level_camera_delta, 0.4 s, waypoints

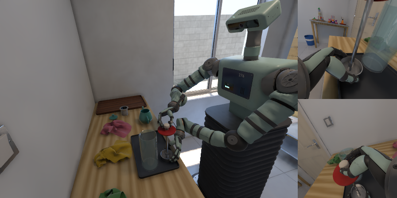R 64 381 553, 2 42 -91, -100 0 -2, 20, tips 12 23 104, 18 58 105, 3 53 105. L 67 567 549, -77 58 -28, -34 0 94, 63, tips 12 -3 105, 18 -78 105, 4 -79 105. Base. Camera 592, -2 39 92, 100 6 0

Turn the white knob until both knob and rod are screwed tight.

R500500500499514501485t504529487i499479492m501489495 L500500500499500499485t502475498i499513500m500511499 B500500500
